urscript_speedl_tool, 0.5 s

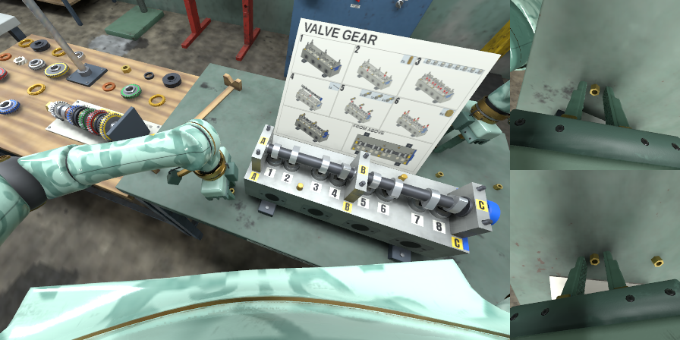R 545 500 367, -20 98 -2, 7 -1 -100, 27. L -65 501 218, 21 98 1, 0 -1 100, 27. Base. Head -3 61. Camera 518, 0 87 49, 100 0 0

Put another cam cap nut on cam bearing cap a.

speedl(in_tool([0.000, -0.001, 0.001, 0.00, 0.00, -0.02]), a=5) # right
rq_move(255) # right
speedl(in_tool([0.000, 0.000, 0.000, 0.00, 0.00, 0.00]), a=5) # left
rq_move(255) # left
set_base([0.000, 0.000, 0.000])
set_head([0.00, 0.00])
